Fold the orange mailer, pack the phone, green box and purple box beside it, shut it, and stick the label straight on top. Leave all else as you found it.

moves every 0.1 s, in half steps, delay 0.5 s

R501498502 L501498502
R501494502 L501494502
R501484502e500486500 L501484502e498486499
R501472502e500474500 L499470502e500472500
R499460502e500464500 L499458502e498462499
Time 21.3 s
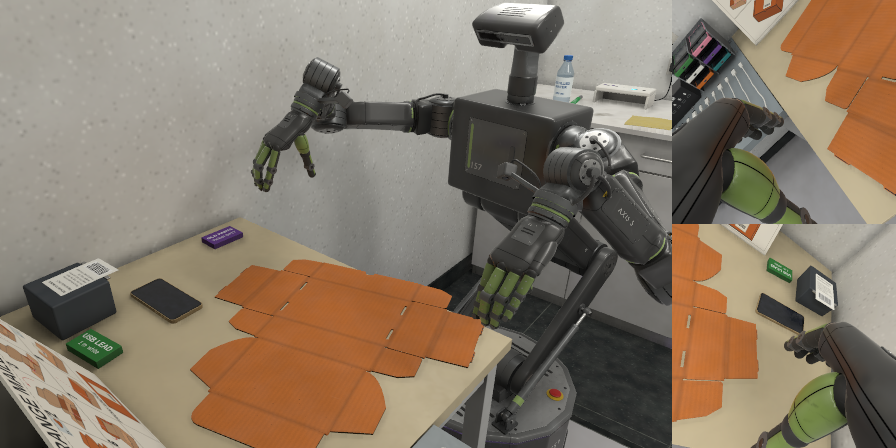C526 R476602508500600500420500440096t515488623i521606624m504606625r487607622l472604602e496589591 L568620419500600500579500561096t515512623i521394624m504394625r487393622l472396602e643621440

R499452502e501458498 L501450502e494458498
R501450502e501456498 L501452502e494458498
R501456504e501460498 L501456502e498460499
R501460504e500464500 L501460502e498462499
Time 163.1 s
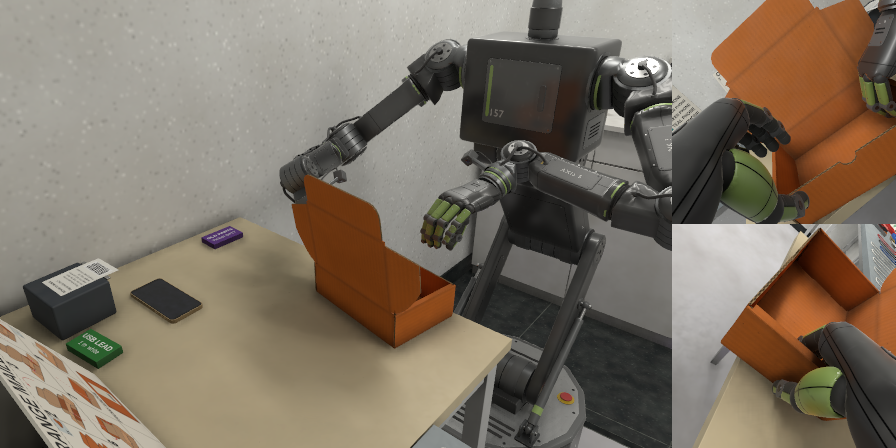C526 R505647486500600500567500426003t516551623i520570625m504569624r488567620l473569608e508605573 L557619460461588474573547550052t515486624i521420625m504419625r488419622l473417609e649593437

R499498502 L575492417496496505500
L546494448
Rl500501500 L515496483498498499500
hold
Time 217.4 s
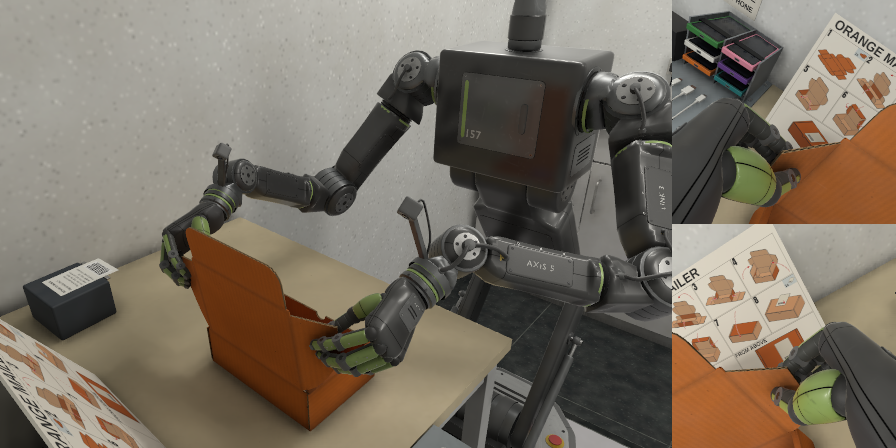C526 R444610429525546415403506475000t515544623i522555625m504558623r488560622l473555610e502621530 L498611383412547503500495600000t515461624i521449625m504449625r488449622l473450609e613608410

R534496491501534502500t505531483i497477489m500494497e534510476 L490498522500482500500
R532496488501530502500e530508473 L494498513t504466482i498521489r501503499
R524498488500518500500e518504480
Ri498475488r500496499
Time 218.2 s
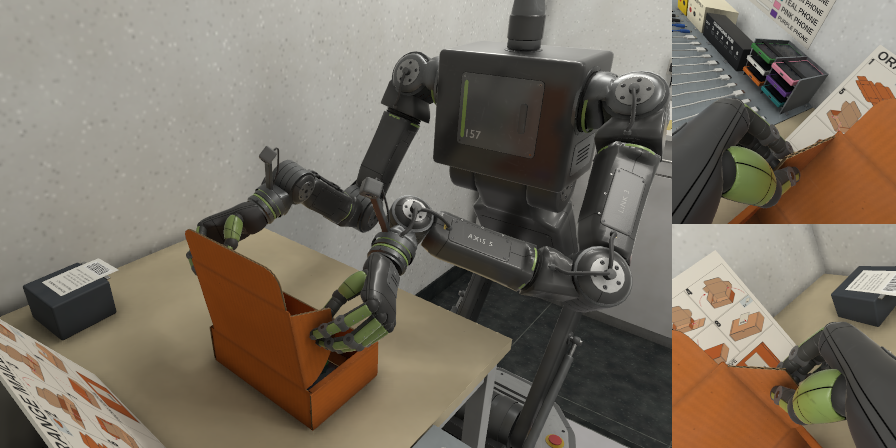C526 R451610429484548414402503520000t515545623i520556626m505557623r488557621l473555610e516628523 L497611388417548470465497593000t516461623i521449625m502451625r488452621l473451609e599611419

R525496492500500500500t500499500i501501500m500501500r500501500l500501500e500500500 L491494526t500501500i500499500m499499500r500499500l500499500
R529498493t501497500i502503500m500504500r500504500l500504500e500500500 L489494530500500500500t500503500i501497500m498497500r500497500l500496500
R529496493501500498500t500495500i501503499m500505500r500506500l500506500e498500501 L490494528t500505499i501496499m499495499r500496500l500495500
R526496495500502500500t499479500i500515499m500516501r500512500l499517500e496498501 L491492526500500500500t500517500i500484499m498478501r500479501l499478500
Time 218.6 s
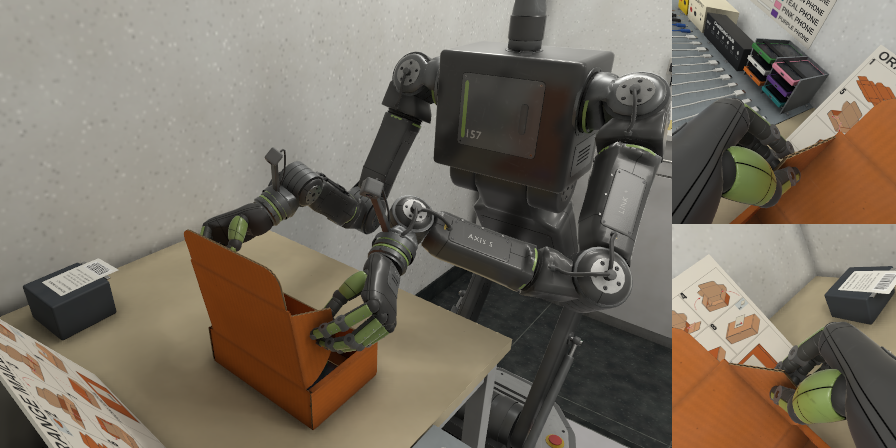C526 R451610429483548414402503521000t516544623i522556626m505557623r488556621l473555610e516628522 L497611388417548470465497593000t516462624i522449625m502451625r488452621l473451609e599611419

R526496495t499478501i501516498m500516502r500515501l500514500e494498500 L491492526t499518500i500479498m501473500r500477501l499481501
R527498487502496499500i500513497m500510502e484494504 L485494525500504500500t499512501i499481498m502482499r499482500l500482500
R526496482501492498500t500493500i500505497l500507499e473488507 L479496523500508500500i499489498m502495499r500492499l501491500
R525498478500490500500i500500498e471486508 L476498520500510500500m502502500r500496499
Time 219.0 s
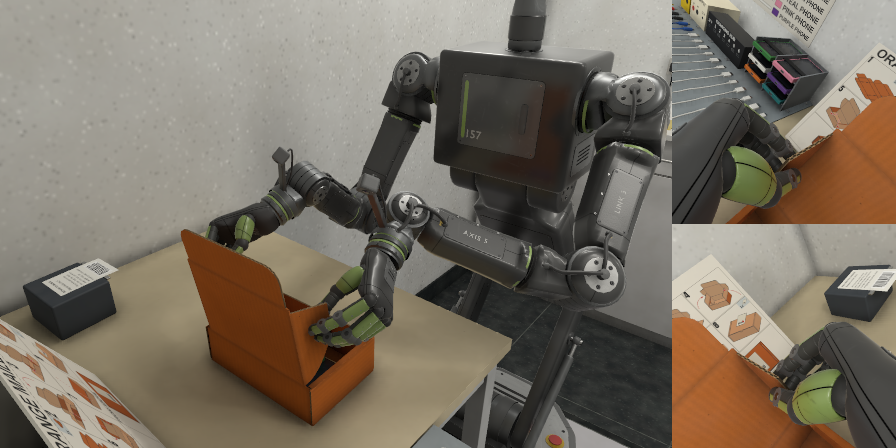C526 R455609429482547414403503522004t516542623i521563627m504559623r488558621l473558610e516628523 L495611392418548469463497593004t516464624i521444626m501447625r488451621l473449609e596611422

R519500484500488500500i500497499m500497500l500503500e482492505 L483498516499512502500i500501500m502504500
R495498519501480498500i500496500m500496499e482500534 L521498500501518502500i500503501m502506500r500499500
R472498555501472498500i500494501m500497499e463496575 L562498480502526501500i500505501m501507499
R459494565504468499500i500495502e439476593 L574498467501532496500i500506501m501506499
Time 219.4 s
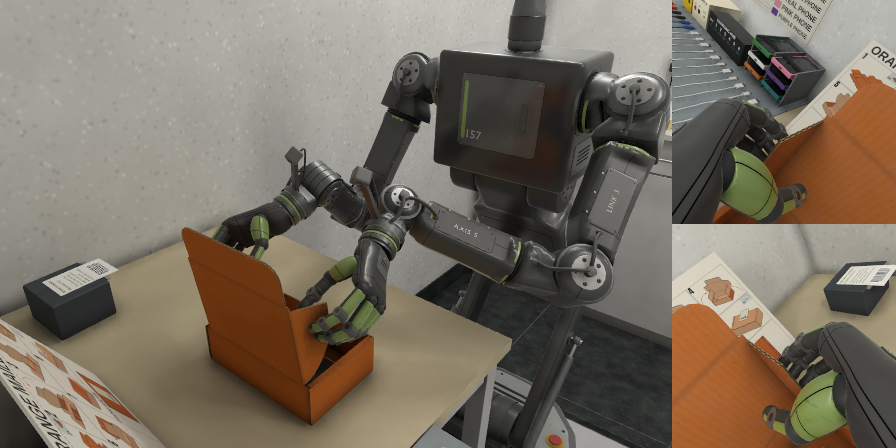C526 R460609427482548414403504522043t515520624i521581624m504576625r487573622l473573610e513627524 L493610397418548470464497593045t515481624i521419624m502422625r487427622l472427610e593611423

R455494556510464501500e424454585 L565498462503536488500i500506501
R455492535520464502500i500497501m500501500 L544496460503536476500m500499500
R455492519532468505500 L528494460501532467500
R458494509538470506500 L518494459500530463500
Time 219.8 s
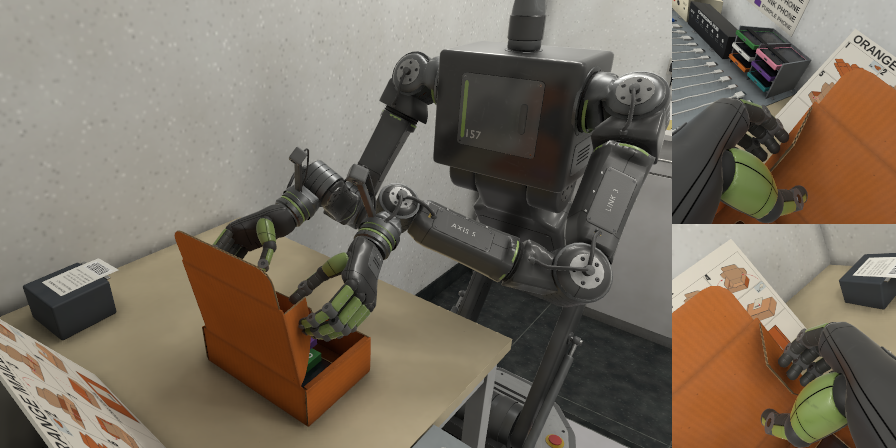C526 R461609428493548412401504510042t515520624i521579623m504574625r487574622l473577609e508626533 L494610398414548480475496597044t515481624i521419624m504424626r487425621l473424610e601612419

R460494501535468508500 L510494457498532462500
R461492485529464508500 L495494457496538470500
R461492470525460509500 L479494455496542476500
R461492462520456510500 L472492451496542478500
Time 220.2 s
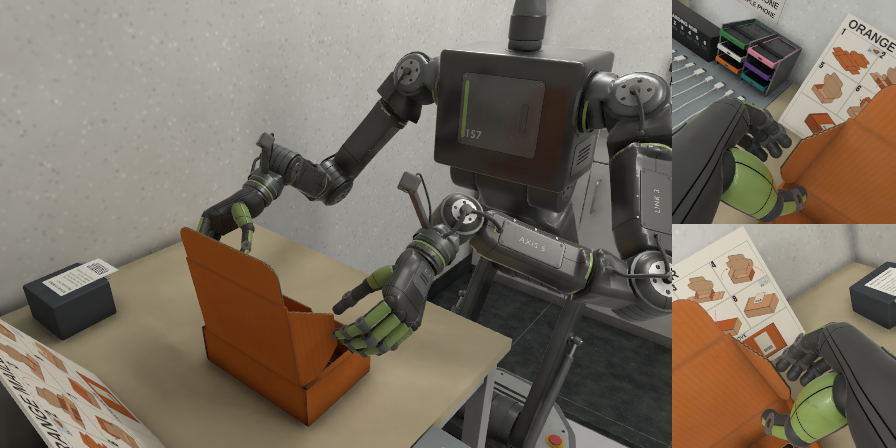C526 R452608438515558420401504485039t515520624i521574625m504574625r487574622l473576609e491613545 L505610391419559503500496600040t515481624i520426625m505428625r487425621l473424610e616604407

R463492463518458509500 L471492455495540480500
R480494476510474507500 L482494474495526488500
R496496493
R503496503 L503496503
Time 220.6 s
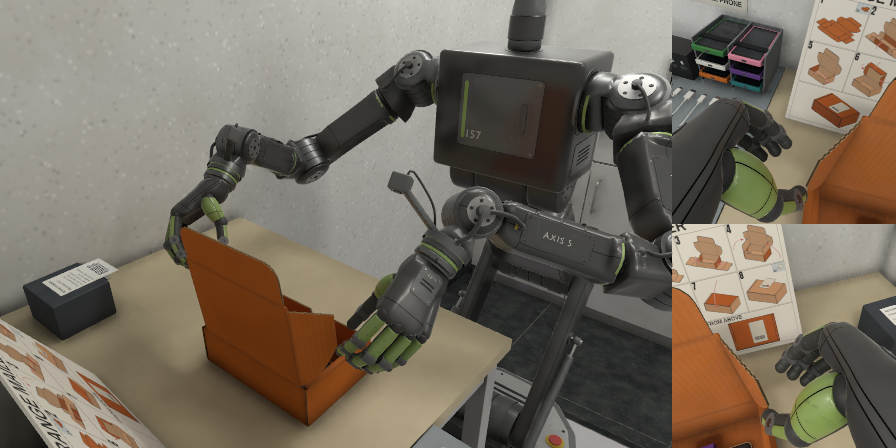C526 R442608437531578446410506457039t515520624i521574625m504574625r487574622l473576609e481599537 L505609381442578523530494595040t515481624i520426625m504426625r487425621l473424610e614592400

hold
hold
hold
hold
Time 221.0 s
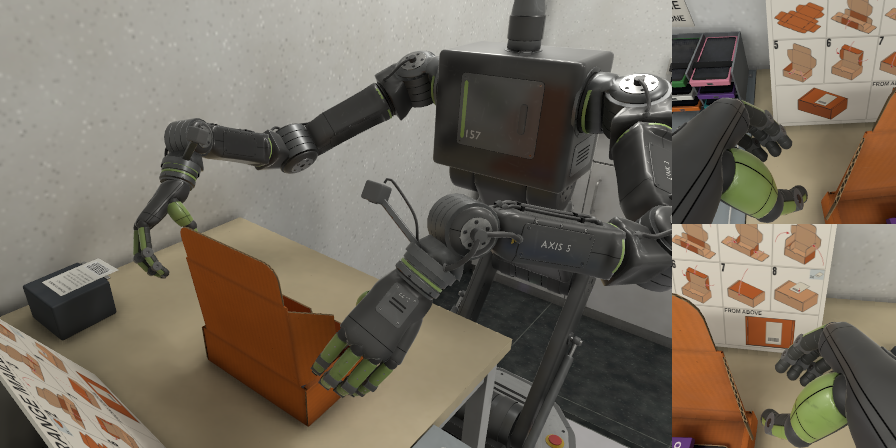C526 R436608432538583460420508440039t515520624i521574625m504574625r487574622l473576609e478591527 L501609374455584531547492588040t515481624i520426625m504426625r487425621l473424610e608585399

R502500501
R502498501
hold
hold
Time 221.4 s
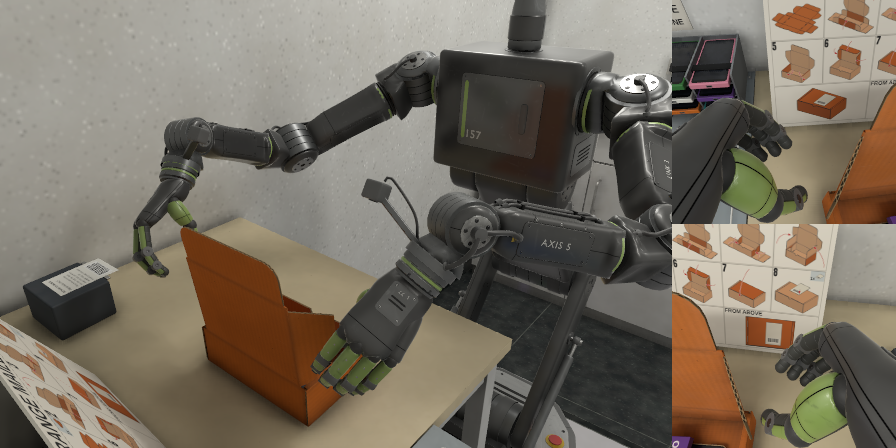C526 R437608432538583460420507440039t515520624i521574625m504574625r487574622l473576609e478591527 L501609375455584531547493588040t515481624i520426625m504426625r487425621l473424610e607585399

hold
R512502503497490495500t500503500i500498500r500498500l500498500 L497502518505506504500t500496499i500502500r500502500l500502499
R524506505493482488500t501512498i500493499m500497500 L492504535509510507500t501488498i500506499m500503500
R527506499491482487500t500505499i500497499m500499500 L484506541510512509500t501494499i500503500m500501500
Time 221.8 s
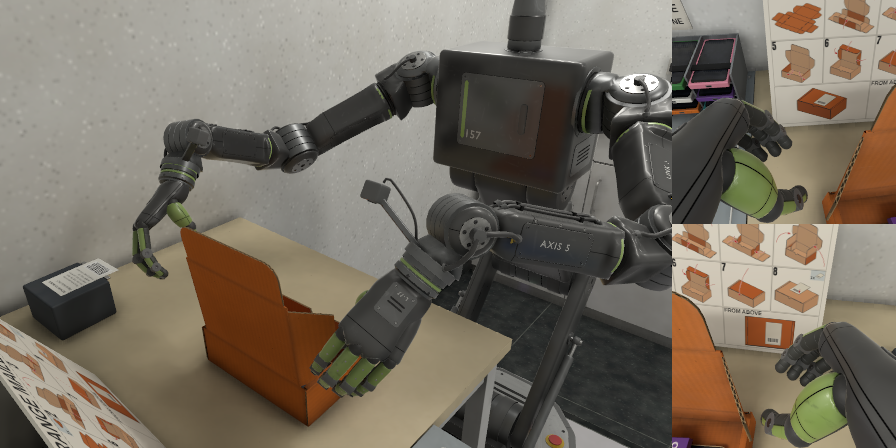C526 R436608432537583460420507440039t515520624i521574625m504574625r487574622l473576609e479591527 L501609375455584531547493588040t515481624i520426625m504426625r487425621l473424610e607585399

R529504493491484487500t501513497i499493498m500496499 L481504538509512511500t501487498i500507499m500504499
R531502486491486487500t499494502i500503501m500500501 L478502535509512513500t499506501i501498500m499500500e492508506
R534500481491488489500t500493502m500500501 L474500534511512513500i501497501e485508508
R535498479492492492500t500489502 L471500531509510511500t500512502
R535498479493494494500t501493501 L468500533506508508500t501509501
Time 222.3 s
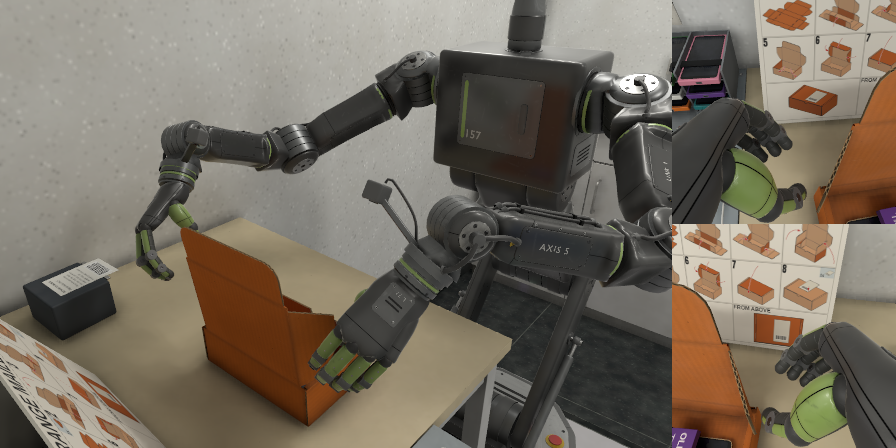C526 R440609432547579460427509432028t516527623i521569625m504572625r488572622l473575609e479592526 L499610381454580538553491584029t516473623i520430625m505428625r487427621l473426609e607588400

R537496477t501495501 L468498535503504505500
R535496479 L472496532t502504501
R522496487t502499500 L484496520501500502500t503501501
R511498497t503500500
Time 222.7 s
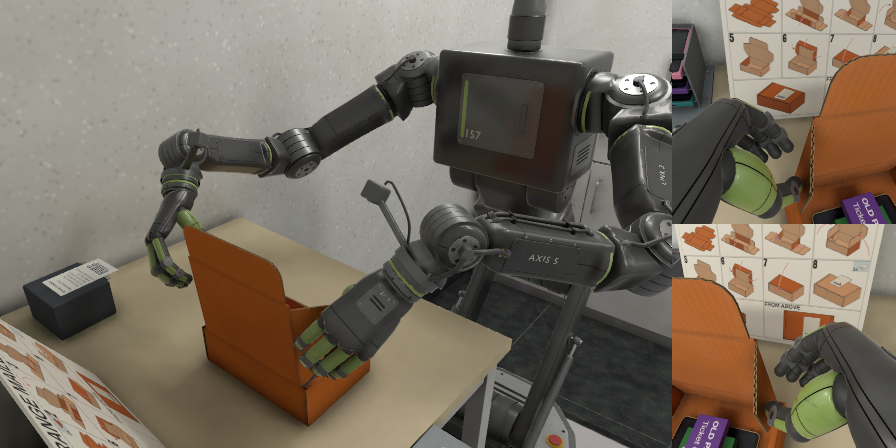C526 R446610428556573460434510426033t514524624i521571625m504572626r488572622l473575609e481594523 L494610387451573547560490579032t514476624i521429625m504429625r487427621l473426609e605590402

Rt503501500 Lt504498500m501500500
Rt503502500 Lt504497500
Ri500494500r500495500l500496500 Lt502497499i500507499m500505500r500504500l499505500
R502498499t501502500 L500498500
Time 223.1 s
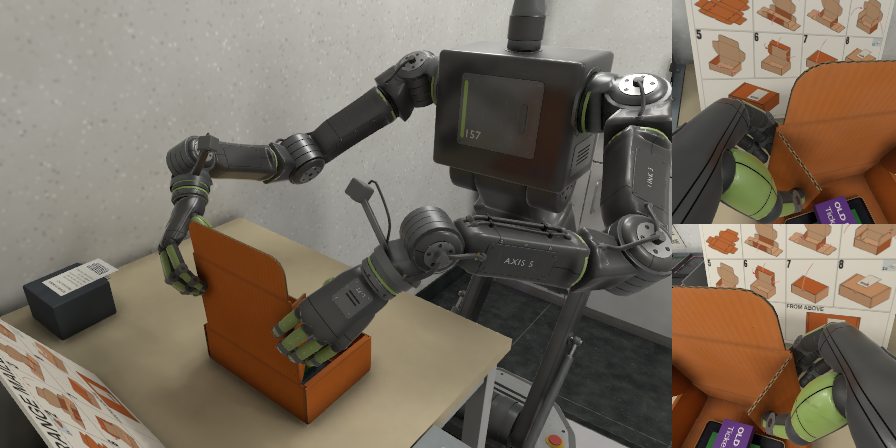C526 R453609423558571460436510424039t513518625i521572626m504572626r487572622l473575609e482596522 L487610394450571550563490577040t513483625i521428626m504428625r487427621l473426609e600591404

R501498498t501509498i500496499m500497499r500499500l500494500 L501498498t500498500i500504500m500499500r500501500l500505500
R499498496t502526494i499491497m500494498r500498499 L499498496t501482497i499505499m500500499r500501500l500503500
R499498496t504538487i499485495m500490497r500496499 L499498496t503467491i499512496m500504498r500503500
R499496498t504534486i499481493m500491497r500495499 L499498496t505459484i499519493m500510497r501504499
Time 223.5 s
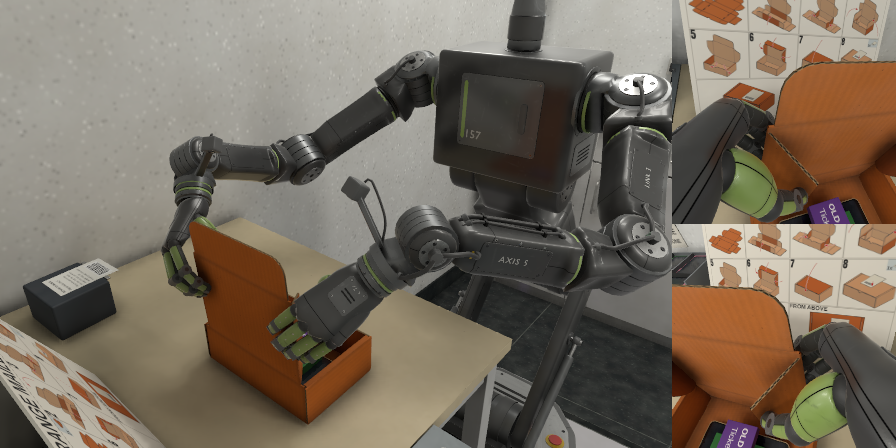C526 R453609423558571460436510424039t514519625i521572626m504572626r487572622l473575609e482596522 L487610394450570550563490577039t515482625i521428626m504428625r487427621l473426609e600591404

R499496498t503523490i499478492m500488496r500496499l500497500 L499498496t504472489i499519493r500504499
R498498499500500500500t500509497i500483495m500491498r500497499l500495500 L501498496t502484493i499521492m501509498r500504499l500505500
R496498499t500512496i500482494m500492498r500497500 L502496494t501488495i499522492
Rt500513494 L502496494t501486494m500508498l500506500
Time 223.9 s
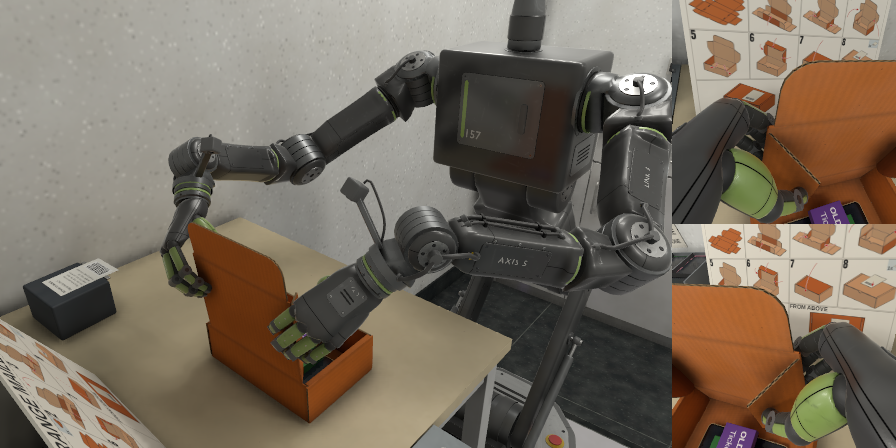C526 R453610423558571460436510424022t515531623i521568625m504569624r487569621l472568609e483596521 L486611394450570550563490577029t514475624i521433625m504430625r487430621l472432609e599591404

R499496498t500515494i499481493m501491497l500495500 L501496496t501483493i500522491m500508498r500502500l500504500
R497496497t500516493i499480492m501490497r500498500 L501498496t502481492i500522491l500504500
R499496498t500518492i499480491m501490496r500497499 L501498496t502483493i501521491l500503500
Rt499514495i498482493m500491497r500498500l500497500 L501496498t500490496i499517493m500505498l500503500
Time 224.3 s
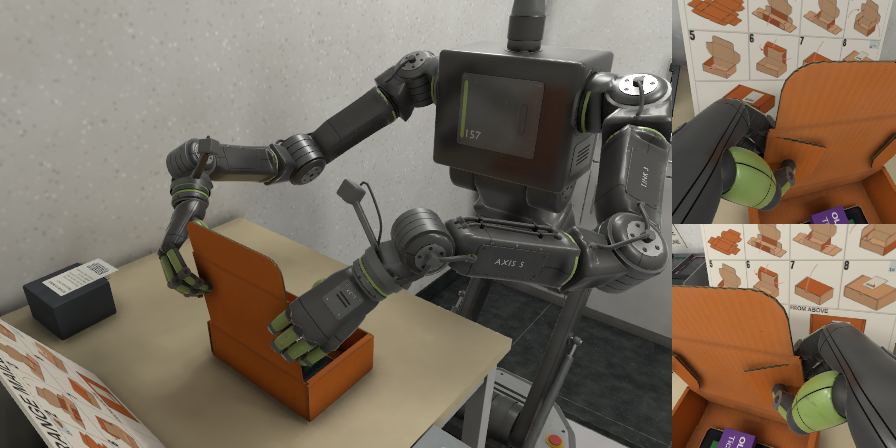C526 R452610422559570460436510424001t516544619i521560624m504561623r487564620l472564609e483595519 L485611393450570550563490577001t516456619i520440623m504439623r488435620l472435609e598590405

Rt498511496i498485494m500493497 Lt499485494i495517493m500505498r500501500
Rt499513495i498484493m500492496 Lt500486494
R504498501t499512496i499485494r500499500 L504498501t501487495m500506498l500501500
Rt499513495i498484493m500491496l500499500 Lt501486495l500501500
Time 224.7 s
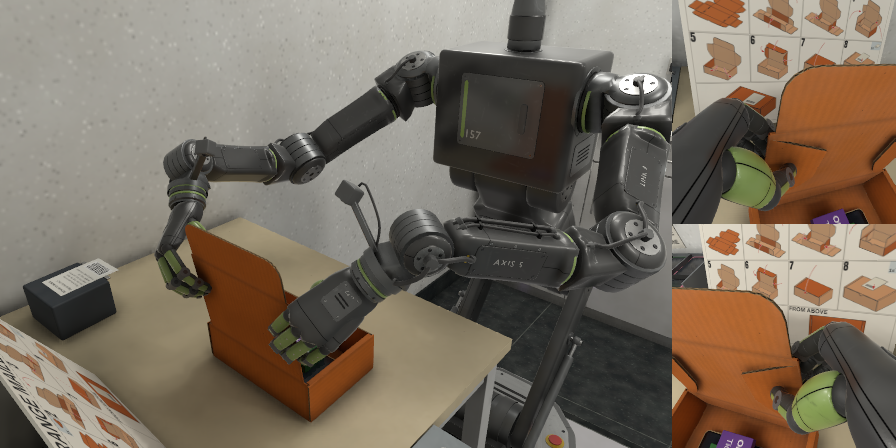C526 R451610421559570460436510424001t516543620i522558624m505558624r487561621l472559610e483594518 L485611392450570550562490577001t517457621i524442625m504441623r488437620l472441609e597590405

hold
R504498501
R505498504 L504498501t501485494m501507497l500501500
hold
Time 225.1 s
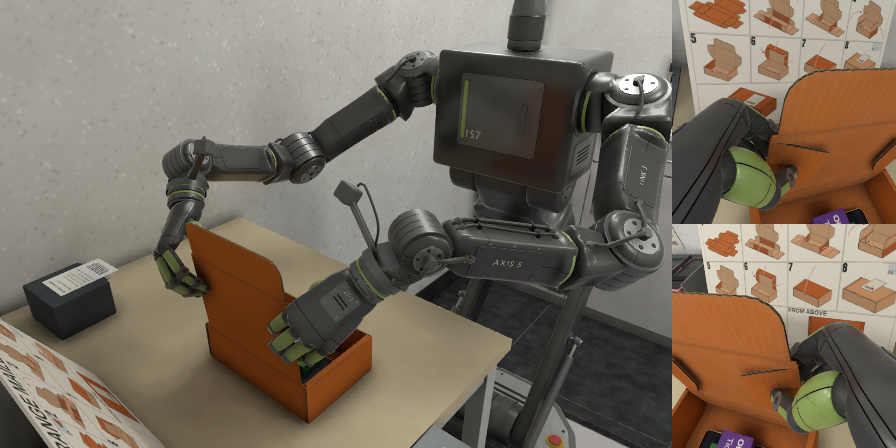C526 R451610421559570460436510424001t515541622i521557625m504558624r487559621l472557610e483594518 L484611391450570550563490577001t515459621i521443625m504442624r488438620l472443609e597590405

R504498501
hold
hold
R508498515495500503500t499507498i501492497m501496498 L516498509495500503500t500492498i499509497m500504499
R514498531492500508500t500500499i500499500m500499500 L530498519490500507500t499500500i499500500m500501500
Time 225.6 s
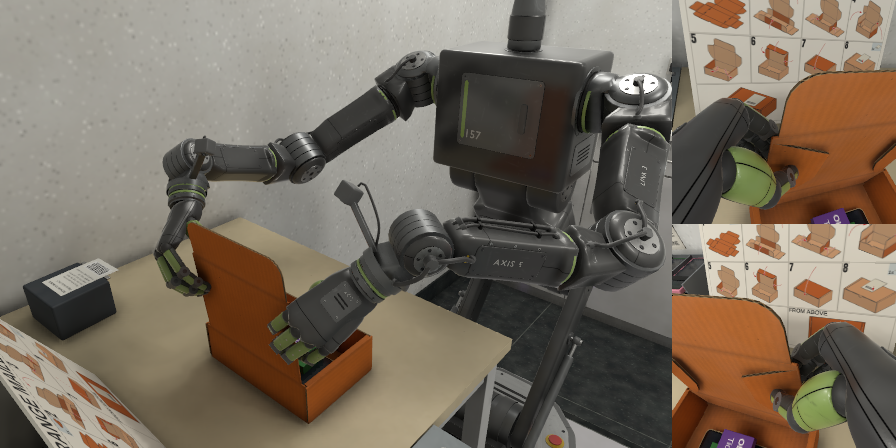C526 R451609421559570460436510424001t515541622i519557624m504557624r487559620l472556610e483594518 L484611391450570550563490577001t515459622i521444625m504442624r488438620l472445609e597590405

R516498540489500509500t500498500i500502500m500502500r500502500l500502500 L535498522489500509500t500502500i500498500m500498500r500498500l500498500
R508492540489500509500t500497500i499505500m499504500r500505500l500505500 L539494515492500508500t500504499i500496499m500496499r500495500l500495500
R479464538493498509500t500490501i499511500m500510500r500510500l499514500 L551470487495500505500t500511500i501488499m500490499r500489501l499486500
R453436535495496509500t500476501i500520500m500517500r500519501l500523500 L565450460t500525501i500481500m500483500r500484502l499476501e553476473
R456430525495490517500t500477501i501519500m501517500l500518500 L573460460498504501500i500480500m500482501r500487501l500481501e563476474
R469436516492484527500t500485501i502511500m500512500l501513499 L577484476495510503500t500514501i500488500m500489501r500492500l501488500
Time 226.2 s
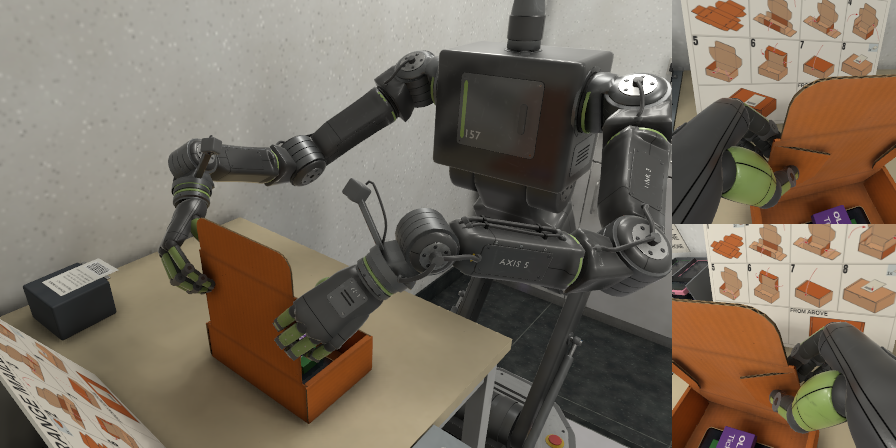C526 R454610425556571456436503423005t515538622i519558625m504559625r487559621l472556610e483599526 L489611394447571546563497578005t515462623i520442625m504441625r488438620l472444609e604593404

R485444508490478537500r500504500 L568506494488518507500i500496500l501495499
R495450503488474542500 L555518505480526511500
R498454501487474546500 L536526512473534515500r500499500
R498454501487474546500 L521524514468540518500i500501500
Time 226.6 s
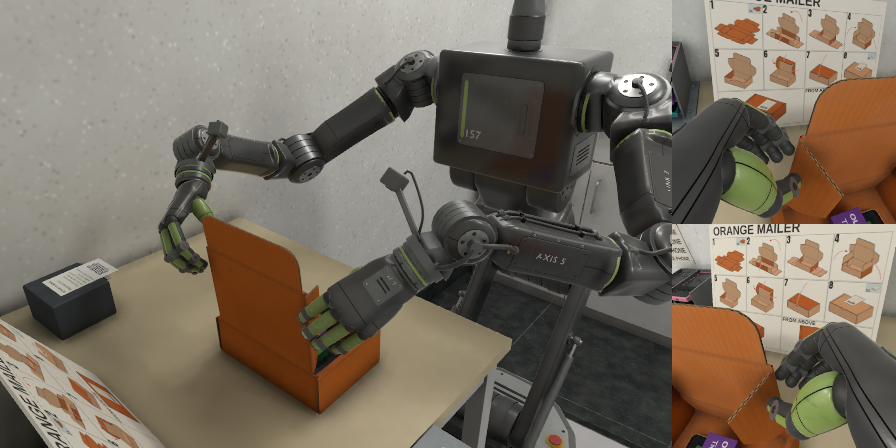C526 R447601432552573455438495422036t515522624i519574625m503572625r487574621l471575610e480595529 L500604389445571544563501578037t515478624i521427625m504427624r488425622l471425610e617591399

R498454501487472546500 L515524514466544518500
R498456499485474546500 L515524514466544518500
R503458497488480542500 L515524514466544519500
R510460494492488537500 L517524515466544519500
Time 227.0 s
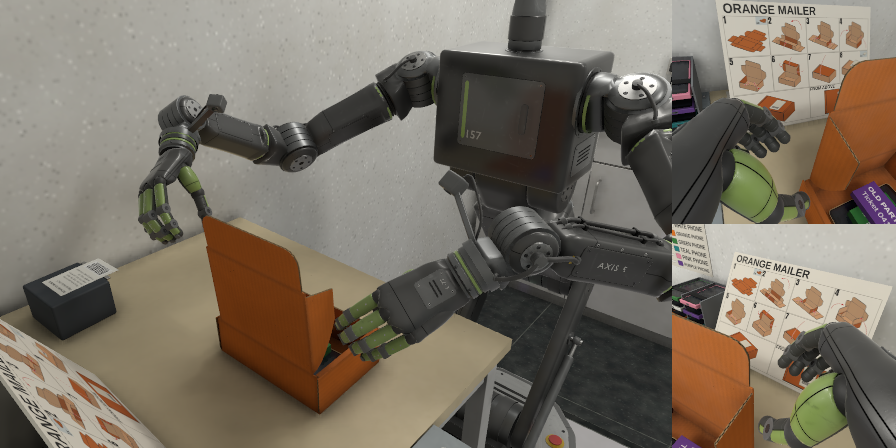C526 R443590434537582457457474414053t515513624i521581625m504580625r487581621l472583609e477590528 L513606388447573544574514566053t515487624i521419625m504420625r487420621l472417609e630594399

R522468487499504527500 L516522517466542519500
R535476479503522518500 L516522517466542518500
R547482472506538508500 L516524517464544517500
R555486466508550500500 L516526517466544518500
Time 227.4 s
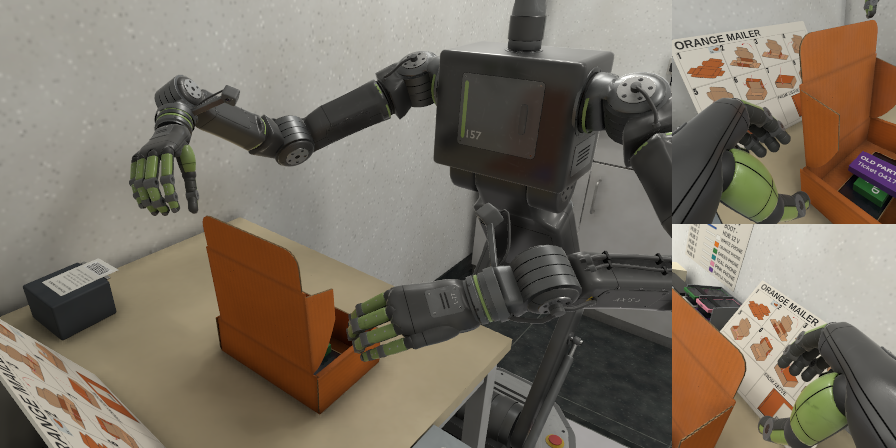C526 R442581433515587454487455412053t515513624i521581625m504580625r487581621l472583609e476586527 L516612391451577541587538532052t515487624i521420625m504420625r487419621l472417609e631598401

R560488463509554496500 L507532521470538517500
R559488460507552496500 L495540526473532513500
R560490456507548498500 L476556535481522509500
R565496452507540498500 L463562537490512506500
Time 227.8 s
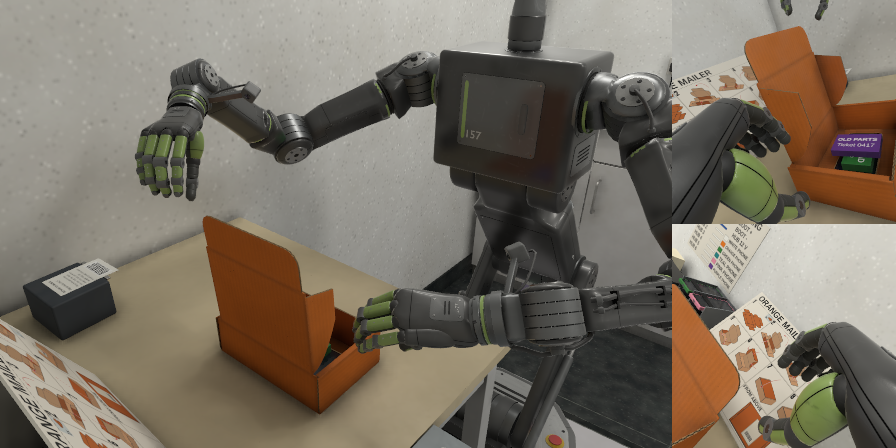C526 R447574428493589455485455412053t515513624i521581625m503580625r487581621l472583609e476587528 L520618395453580536583555486052t515487624i521420625m504420625r487419621l472417609e628604405

R576504444504526499500 L474540526496506501500
R576508444502514501500 L493512510
R549504466
R517500490
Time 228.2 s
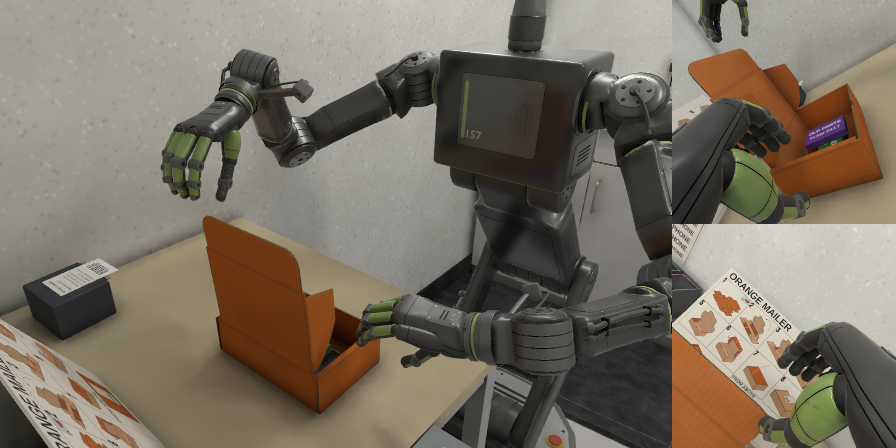C526 R460572419479592466450461423053t515513624i521581625m503580625r487581621l472583609e480585515 L519628400452582532569558457052t515487624i521420625m504420625r487419621l472417609e621607408

hold
R499500504
hold
hold
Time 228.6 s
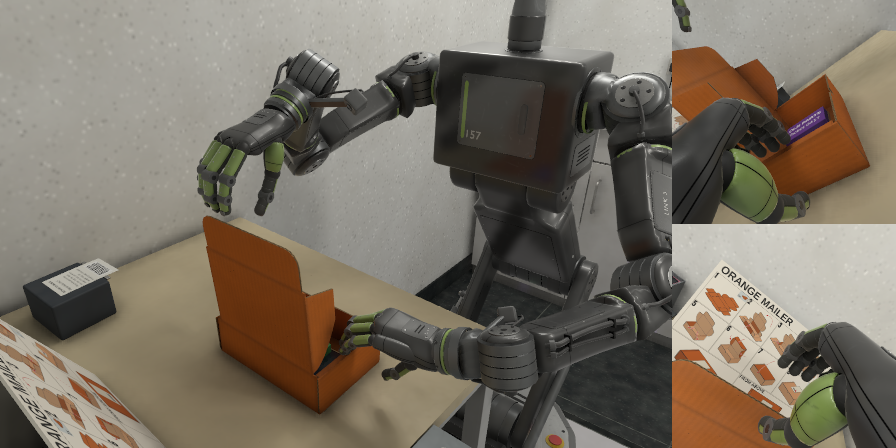C526 R473574409476593471441462429053t515513624i521581625m503580625r487581621l472583609e487584501 L515634403453582532568557454052t515487624i521420625m504420625r487419621l472417609e617609410

R499498502 L499496502
hold
hold
hold
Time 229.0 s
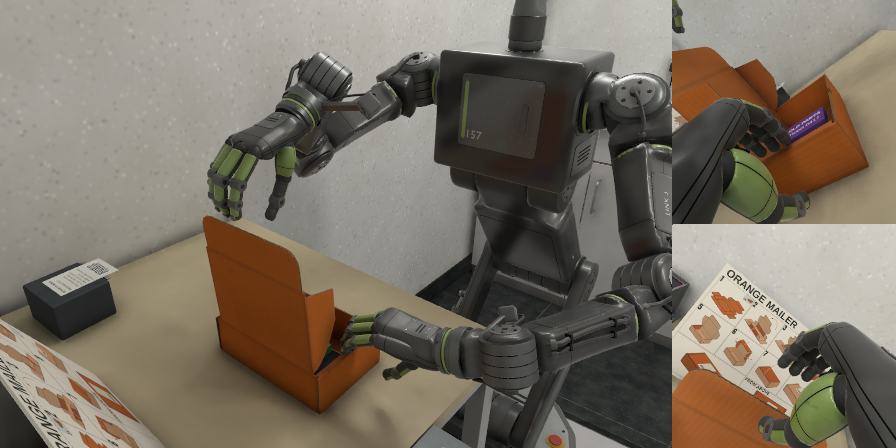C526 R473574408475593471440462429053t515513624i521581625m503580625r487581621l472583609e487584501 L515634403453582532568557454052t515487624i521420625m504420625r487419621l472417609e617609410

R503504518500502500500t500507500i500495500m501491500r500495500l500494500 L507498512500502500500
R508514529500504500500 L515498521
R506524522i500495500m500496500r500495500l500494500 L514504518500502500500
R502534509500502500500t500504500i500496500m500497500r500495500l500495500 L507508510
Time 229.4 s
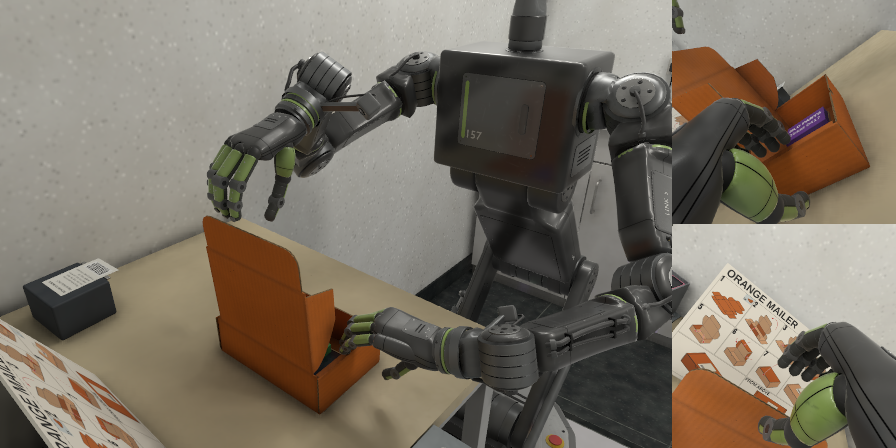C526 R473574408475593471441462429053t515513624i521581625m503580625r487581621l472583609e487584501 L515634403453582532568557454052t515487624i521420625m504420625r487419621l472417609e617609410

R499540502t500504500i500496500r500495500 L503514505
R498538499t501500500i500501500m500501500r500497500 L501514502
R498522499t501509499i500496500m500498500 L501510502
Rt502519495i500490498m500495499
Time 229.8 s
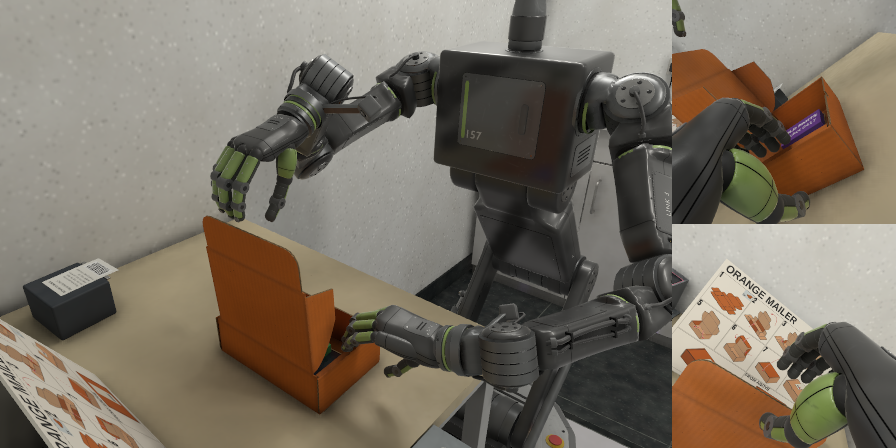C526 R474576412475593472439462430041t515519624i521576625m504573625r487577621l472578609e486587504 L517634406453582532568557453052t515487624i521420625m504420625r487419621l472417609e620610410

Rt502527492i500485497m500492498 Lm499502501
Rt499493501i500501501m500501501
Ri500507502
Ri500509502 Lm499503501
